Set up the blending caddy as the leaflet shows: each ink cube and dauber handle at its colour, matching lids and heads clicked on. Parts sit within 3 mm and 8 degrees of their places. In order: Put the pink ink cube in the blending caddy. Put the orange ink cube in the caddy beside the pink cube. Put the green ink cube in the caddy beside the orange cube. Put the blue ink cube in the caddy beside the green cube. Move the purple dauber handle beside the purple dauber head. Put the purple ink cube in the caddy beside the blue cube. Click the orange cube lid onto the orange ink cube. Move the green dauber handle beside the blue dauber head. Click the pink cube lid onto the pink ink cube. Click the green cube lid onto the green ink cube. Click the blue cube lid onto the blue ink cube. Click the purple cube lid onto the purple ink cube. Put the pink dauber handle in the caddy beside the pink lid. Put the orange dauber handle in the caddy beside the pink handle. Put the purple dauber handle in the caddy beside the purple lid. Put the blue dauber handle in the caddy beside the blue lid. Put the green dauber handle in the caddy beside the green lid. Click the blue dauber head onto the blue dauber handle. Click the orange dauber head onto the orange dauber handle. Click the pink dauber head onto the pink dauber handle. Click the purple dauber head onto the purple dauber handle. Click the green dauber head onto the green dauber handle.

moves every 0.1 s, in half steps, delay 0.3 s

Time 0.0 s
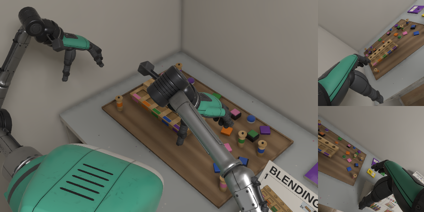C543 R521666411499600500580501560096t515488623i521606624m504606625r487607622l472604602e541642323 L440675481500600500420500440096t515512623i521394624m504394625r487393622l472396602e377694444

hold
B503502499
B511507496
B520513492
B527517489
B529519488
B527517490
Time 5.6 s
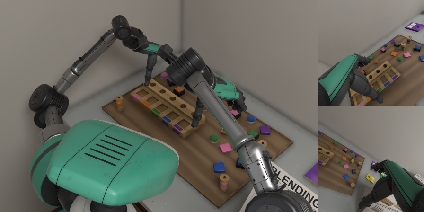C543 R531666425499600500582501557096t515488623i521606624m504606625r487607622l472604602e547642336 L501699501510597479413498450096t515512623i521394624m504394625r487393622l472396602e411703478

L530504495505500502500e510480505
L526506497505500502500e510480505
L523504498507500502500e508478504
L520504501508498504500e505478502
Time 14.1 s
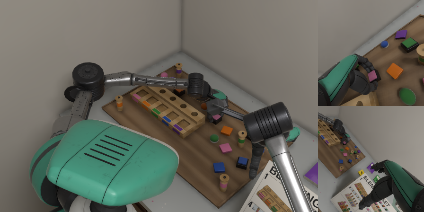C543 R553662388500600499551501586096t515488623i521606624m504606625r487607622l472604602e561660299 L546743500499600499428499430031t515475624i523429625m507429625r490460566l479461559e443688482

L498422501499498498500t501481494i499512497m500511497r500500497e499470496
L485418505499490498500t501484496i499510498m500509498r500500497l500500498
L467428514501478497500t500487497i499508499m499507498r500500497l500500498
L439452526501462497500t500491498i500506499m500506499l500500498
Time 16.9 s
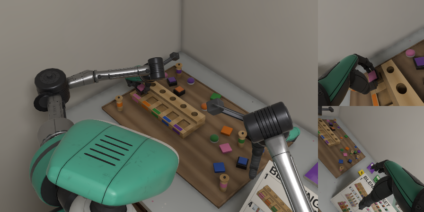C543 R553662388500600499551501586096t515488623i521606624m504606625r487607622l472604602e561660299 L480735532500598518568514428030t515475624i524430625m506429625r490457556l478459551e415691479

L501506496491502499500
L501510502483500500500t501491498
L501512508477500502500t500490498i499506499m500505498
L500512511477500502500t500489498i499507499m500507498
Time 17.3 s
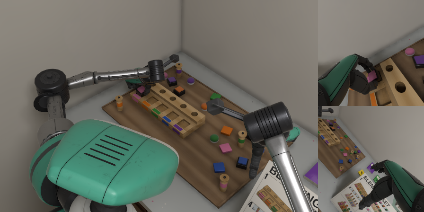C543 R553662388500600499551501586096t515488623i521606624m504606625r487607622l472604602e561660299 L480736531500599517568512427030t515474624i524430625m507429625r490457556l478459551e415691479

L500506506485500499500
hold
Li499505499m499505499
Lt501491498m499504499
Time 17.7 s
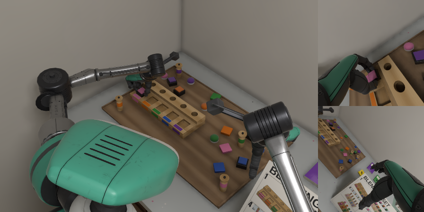C543 R553662388500600499551501586096t515488623i521606624m504606625r487607622l472604602e561660299 L480739532500600502568502426029t515474624i524430625m507430625r490457556l478459551e417690480

Lt500494499i500503499m500503499
Lt500498500i500501500m500501500
L500498500t500501500i501500500m501500500
Lt500501500i500499500m500499500
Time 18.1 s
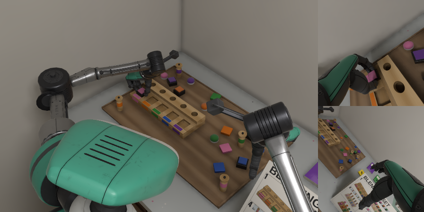C543 R553662388500600499551501586096t515488623i521606624m504606625r487607622l472604602e561660299 L480739532500600501568501426030t515474624i524429625m507429625r490457556l478459551e417690480

L500496500t500502500i500498500m500498500
L502484499501502502500t500502500i500497500m500497500
L505468502501508502500t500506500i500495500m500495500r500501501l500501501
L517444505500522500500t500509500i500493500m500493500r500502504l500501504
L530424506500538500500t500508500m500495500l500501503e498480501
L541412508500552500500r500501507l501501506e499478498
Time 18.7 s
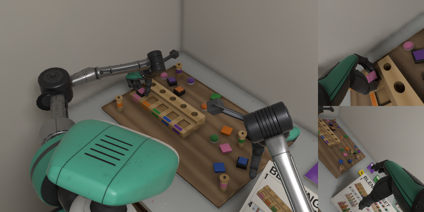C543 R553662388500600499551501586096t515488623i521606624m504606625r487607622l472604602e561660299 L480736532499600501567501425036t515477624i524426626m507426625r490457556l478459551e418690480

L548414508500562500500e501480496
L548434510500566500500r500500504l501501504e499486498
L548456510500566500500r500500502
L548478510499564498500
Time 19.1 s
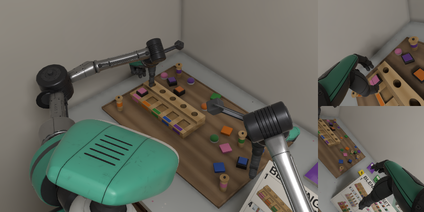C543 R553662388500600499551501586096t515488623i521606624m504606625r487607622l472604602e561660299 L487721533500600501542501409050t515486624i524420626m507420625r490460562l478461556e418686480

L548498510499564498500r500500501
L548518510499564498500
L546536511500566500500
L546556511500566500500
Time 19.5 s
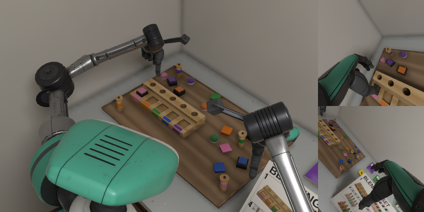C543 R553662388500600499551501586096t515488623i521606624m504606625r487607622l472604602e561660299 L497713535500600500495500400051t515486624i524420626m507420625r490460565l479461559e418685480

L546572511499564498500
L544578510499560498500
L537574508499552498500e517508507
L525556506501536497500
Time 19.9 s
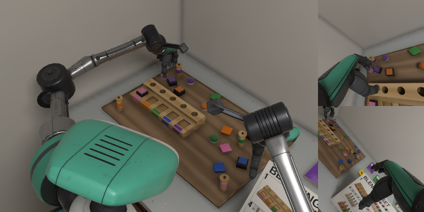C543 R553662388500600499551501586096t515488623i521606624m504606625r487607622l472604602e561660299 L508721537499600500450499414051t515486624i524420626m507420625r490460566l479461559e420687480

L514536503501520497500
L504518501499508498500
hold
L499502498
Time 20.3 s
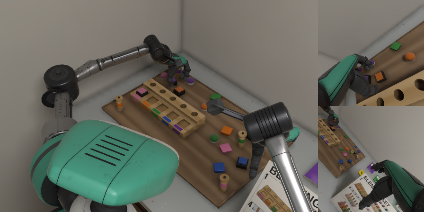C543 R553662388500600499551501586096t515488623i521606624m504606625r487607622l472604602e561660299 L515734539499600500424499435051t515486624i524420626m507420625r490460566l479461559e423689481

hold
hold
hold
L502522499t500494500i500506500m499506500
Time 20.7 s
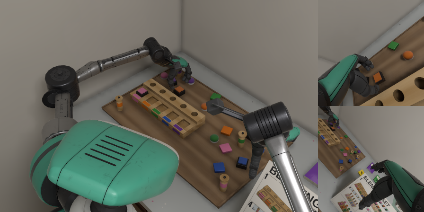C543 R553662388500600499551501586096t515488623i521606624m504606625r487607622l472604602e561660299 L515736539500600499423500436051t515486624i524420626m507420625r490460566l479461559e423689481

L504542499500502500500t500489500i500511500m499511500
L502540499t501489499i499505499m500505499r500500499
L500524500t500499500i500502500m500501500r500500501
Lt500498500i500503500m500503500
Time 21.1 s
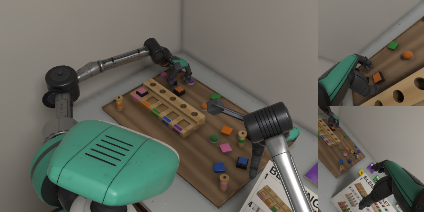C543 R553662388500600499551501586096t515488623i521606624m504606625r487607622l472604602e561660299 L516739539500600499423499436045t515483625i524423626m506423625r490460566l479461559e423690482

L499502498t500490498i500507499m500507499r500500499
Lt502474492i499514496m500514495r500500497l500499498
L500496500t503466487i498517495m499516493l501500497
L500486500t503473491i498513497m499513495r500500497l501499497
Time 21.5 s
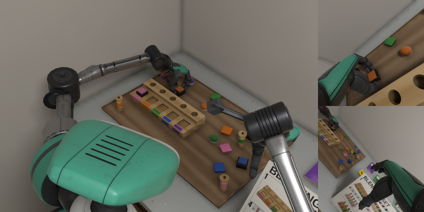C543 R553662388500600499551501586096t515488623i521606624m504606625r487607622l472604602e561660299 L516744539500600499423499437033t515477624i524429626m506429625r490460566l479461559e423691482

L500470500t502477493i498512497m499512496r500500497l501499498
L496446495500508500500t502481494i499510497m500510497r500500497l501500498
L488426491502518499500t501485496i500508498m500508498r500500497l500500498
L477418485504536499500t501489498i500506499m500506499l500500498
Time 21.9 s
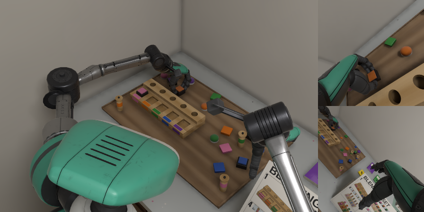C543 R553662388500600499551501586096t515488623i521606624m504606625r487607622l472604602e561660299 L516742539500600499423500437028t515474624i523431625m506431625r490460563l479460556e423691482

L467428480506550498500t501491498i499505499m500505499r500499497l500500498
L463450475506560498500t501493499i499504500m500504499l500499498
L461474474505564496500t500494499i500503500m500503499
L459492474504564494500t500495499r499499499
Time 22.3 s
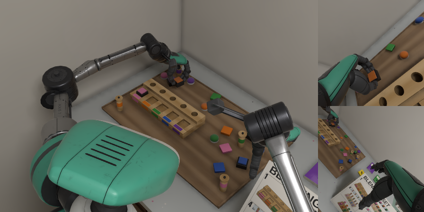C543 R553662388500600499551501586096t515488623i521606624m504606625r487607622l472604602e561660299 L513727536501600502412501452029t515475624i524431625m506431625r490460559l479460554e418689480

L459500474504564494500t500495499i500502499m500502499
L458504473504564494500t500496499r500499501l500500501e484500497
L458510473504564494500r500500502l500500502
L459520474502564493500t500493499i499503500
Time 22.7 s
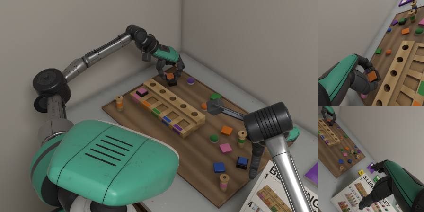C543 R553662388500600499551501586096t515488623i521606624m504606625r487607622l472604602e561660299 L504722531506600505400506496030t515476624i524431626m506431625r490458557l479459552e413691479

L459536474500564494500t501489498i499505499m500505499r500500499l501500500
L460542476500564494500t501486497i499506499m500506498r500499498l500500498
L462544478500558494500t501488497l500499498
L472534482498544494500r500499498
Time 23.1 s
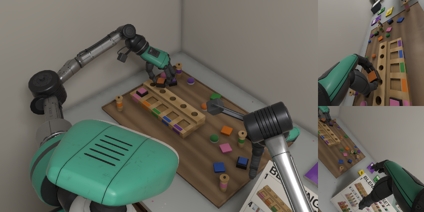C543 R553662388500600499551501586096t515488623i521606624m504606625r487607622l472604602e561660299 L496725526513599504409510541030t515476624i523430625m506430625r490458559l478459554e412692478

L481524488499530496500t500490498m500505499l500499499
Lt500491498i500505499
L497504499499504503500
Lt501492498
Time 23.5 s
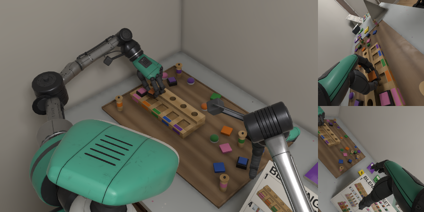C543 R553662388500600499551501586096t515488623i521606624m504606625r487607622l472604602e561660299 L490732522519598498431514571029t515475624i523431625m506431625r490457557l478458552e414693479

Lt501492499m500504499
L500502500500500500500t501493499i500504499
L498510501500502500500
L498518501502504499500t500493499i499503500r500500501l501501501
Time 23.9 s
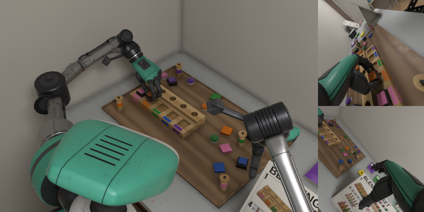C543 R553662388500600499551501586096t515488623i521606624m504606625r487607622l472604602e561660299 L489733521518598497434514574030t515476624i524431625m507431625r490457556l478458551e415693479

L494516502t500494499i499502500m499503499
L492510501501500502500r500501502l501501502
L496508499499500509500t500495499m500502499
L502510499500500517500t501497499i500502499r500501502l500501502
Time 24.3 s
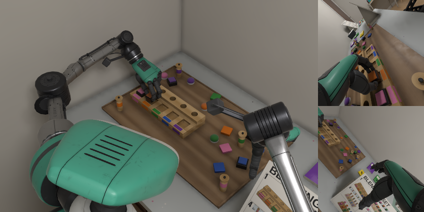C543 R553662388500600499551501586096t515488623i521606624m504606625r487607622l472604602e561660299 L489736521518598497435514575030t515476624i524431626m507431625r490457557l478458552e415694480

L508512499502500523500r500501502l500501502
L510512498503500525500t502496499i500503499
L506508500502500516500t501491498i500504499m500505499
Lt501485497i500507499m499507498r500499499l500499499
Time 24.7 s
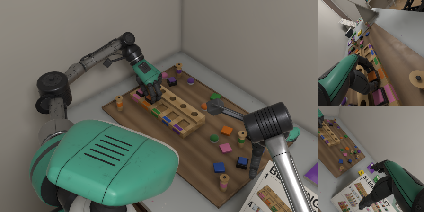C543 R553662388500600499552501586096t515488623i521606624m504606625r487607622l472604602e561660299 L488738522510599497434509575031t515476624i523430625m506430625r490458559l478460554e418693480

Lt502480495i499509498m499509497r500499498l501499498
Lr500499497
Lt501487497i499506498m500506498r500500498l500500499
Lt500496500i500502500m500502500r500500501l500500501
